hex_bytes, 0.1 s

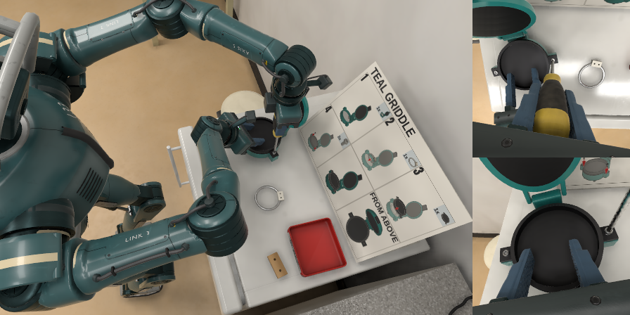R 88 834 478, 62 69 38, 52 0 -85, 46. L 133 695 427, 1 100 -1, 10 -1 -100, 29. Base. Camera 1743, 4 90 43, 100 -4 0

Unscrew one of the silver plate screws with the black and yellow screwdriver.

8008008008008008009598078148017FE813560FEF800800800
